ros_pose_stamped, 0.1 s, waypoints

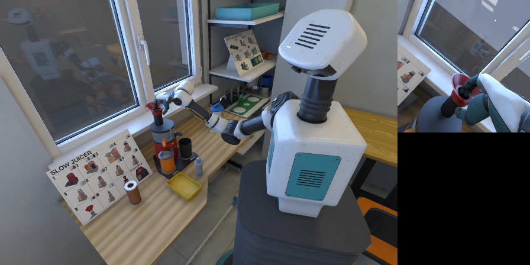R 626 -429 343, 36 -6 -93, 89 -26 37, 32, tips 15 24 124, 24 70 125, 7 72 125, -10 41 60, -21 39 55. Base. Camera 150 491 884, 22 -79 -57, -97 -24 -5
pose: {position: {x: 0.6261, y: -0.4291, z: 0.3426}, orientation: {x: 0.783, y: 0.593, z: 0.127, w: 0.137}}
gripper: {position: 0.0324}
thumb: {thumb_x: 0.0153, thumb_y: 0.0236, thumb_z: 0.1240}
index: {index_x: 0.0240, index_y: 0.0705, index_z: 0.1248}
middle: {middle_x: 0.0067, middle_y: 0.0716, middle_z: 0.1254}
ring: {ring_x: -0.0099, ring_y: 0.0412, ring_z: 0.0603}
little: {little_x: -0.0213, little_y: 0.0392, little_z: 0.0554}
base: {forward: 0.0000, left: 0.0000, turn_left: 0.000}

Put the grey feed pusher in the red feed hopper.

pose: {position: {x: 0.6127, y: -0.4256, z: 0.3614}, orientation: {x: 0.783, y: 0.593, z: 0.127, w: 0.137}}
gripper: {position: 0.0337}
thumb: {thumb_x: 0.0153, thumb_y: 0.0223, thumb_z: 0.1249}
index: {index_x: 0.0239, index_y: 0.0706, index_z: 0.1248}
middle: {middle_x: 0.0067, middle_y: 0.0719, middle_z: 0.1255}
ring: {ring_x: -0.0099, ring_y: 0.0392, ring_z: 0.0643}
little: {little_x: -0.0213, little_y: 0.0392, little_z: 0.0574}
base: {forward: -0.0001, left: -0.0001, turn_left: -0.001}
